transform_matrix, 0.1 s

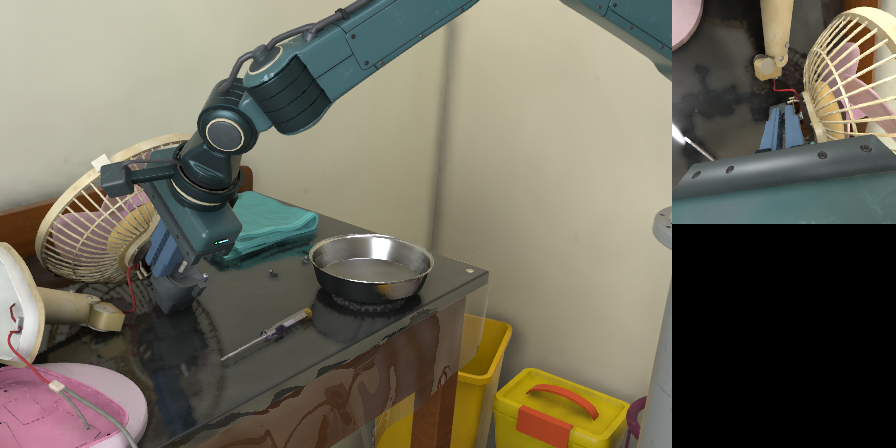R 649 35 74, 37 -44 -82, 52 -64 57, 6. Camera 537 856 426, -8 -93 -35, -100 7 4
matrix: 0.771 0.519 0.367 0.649 0.636 -0.637 -0.435 0.035 0.008 0.570 -0.822 0.074; gripper: 0.006

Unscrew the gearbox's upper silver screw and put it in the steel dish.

matrix: 0.897 0.239 0.372 0.649 0.396 -0.807 -0.438 0.033 0.195 0.541 -0.818 0.075; gripper: 0.007
